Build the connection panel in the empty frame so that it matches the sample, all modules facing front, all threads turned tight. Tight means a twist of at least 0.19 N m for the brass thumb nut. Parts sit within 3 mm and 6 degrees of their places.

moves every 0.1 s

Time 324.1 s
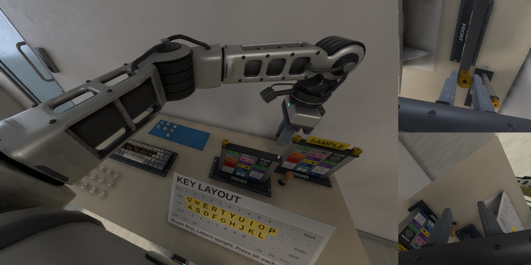C545 R611574262500600500437500422044e624529192 L559572317499600499532501595024e487522315 E519545

L530517494501498499500
L514520498501499499500
L503517500
L499509501
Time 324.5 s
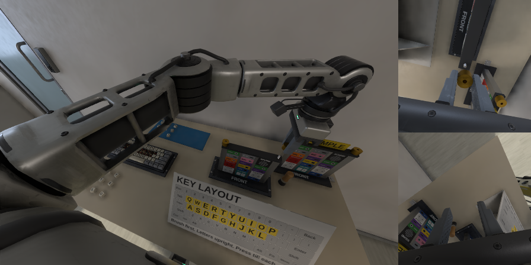C545 R611574262500600500437500422044e624529192 L567579315500600500530500595024e495525310 E519545

hold
hold
L500508500
L500515500499500501500
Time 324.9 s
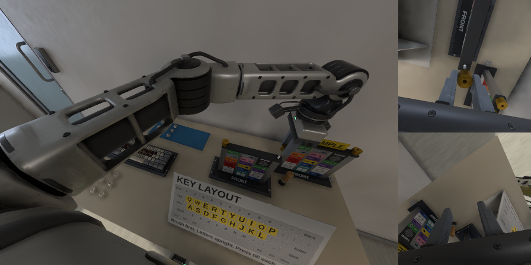C545 R611574262500600500437500422044e624529192 L567582315500600500530500595024e495526310 E519545

L500519500
L500518500
L500515500
L500511500
